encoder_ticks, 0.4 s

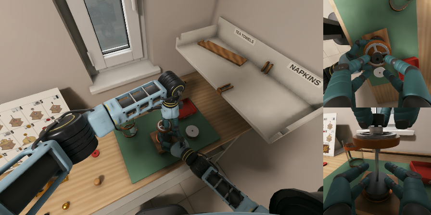R joints -15 16 -25 86 -14 14 111, 451 -82 99, 84 50 -20, 51 -86 0, 31, tips 19 -24 131, 19 23 131, -19 24 131, -19 -24 131. L joints 62 -9 -77 60 -123 90 65, 457 -97 199, 0 0 -100, 100 0 0, 28, tips 19 22 131, 19 -22 131, -19 -21 131, -19 21 131. Torso joints 889. Base. Camera 121 -13 761, 59 -10 -80, -16 -99 0
1873,2232,1763,3031,1883,2204,3310,31,19,-24,131,19,23,131,-19,24,131,-19,-24,131,2750,1951,1172,2725,653,3068,2788,28,19,22,131,19,-22,131,-19,-21,131,-19,21,131,889,0,0,2048

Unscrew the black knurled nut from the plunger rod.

1878,2228,1761,3016,1882,2199,3309,31,19,-24,131,19,24,131,-19,31,132,-19,-33,133,2796,2004,1084,2814,736,3040,2119,28,19,23,131,19,-22,131,-19,-21,131,-19,21,131,888,0,0,2048
